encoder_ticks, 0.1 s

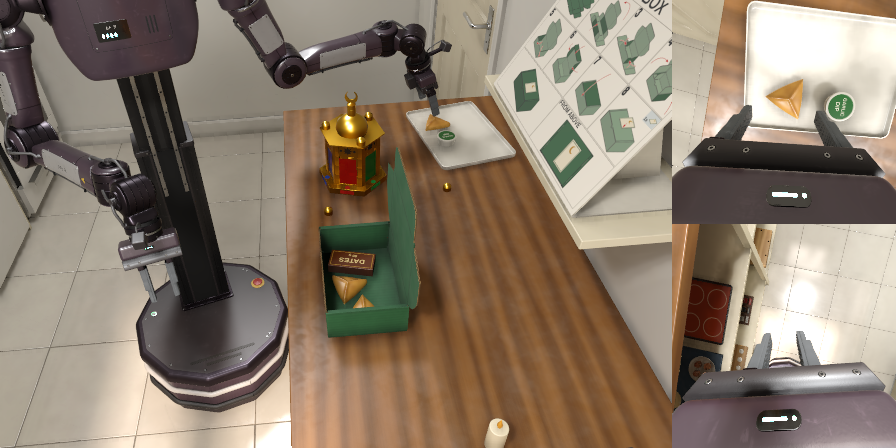R joints 5 10 -33 98 7 -77 28, 501 -74 941, 39 1 -92, 0 -100 0, 35. L joints -7 19 94 76 -37 -76 29, 63 751 940, 3 29 -96, 100 -9 0, 90. Torso joints 906. Base. Camera 1338 6 1796, -70 24 -67, 36 93 -4
2103,2164,1671,3162,2128,1176,2362,35,1964,2264,3119,2914,1627,1185,2377,90,906,0,0,2048

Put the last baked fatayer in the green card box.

2104,2164,1670,3162,2129,1175,2362,35,1938,2286,3083,2839,1668,1248,2372,90,906,0,0,2048
